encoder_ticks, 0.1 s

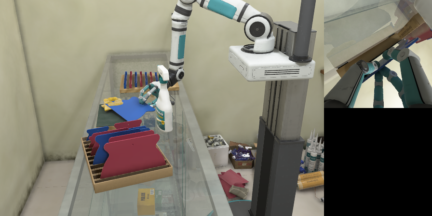R joints 25 59 116 -67 -65 8, 598 -22 64, 71 58 -39, 34 21 92, 3, tips 0 -7 147, 30 -13 147, 6 8 143, -5 10 144, -31 -6 147. Torso joints 966. Base. Camera 591 1493 696, -5 -92 -40, -100 7 -2
2334,2724,3365,1291,1310,2139,3,0,-7,147,30,-13,147,6,8,143,-5,10,144,-31,-6,147,966,0,0,2048

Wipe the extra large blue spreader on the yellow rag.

2335,2720,3366,1271,1319,2155,0,0,-5,143,24,-3,146,-3,-3,135,3,-3,135,-18,-12,145,966,0,0,2048
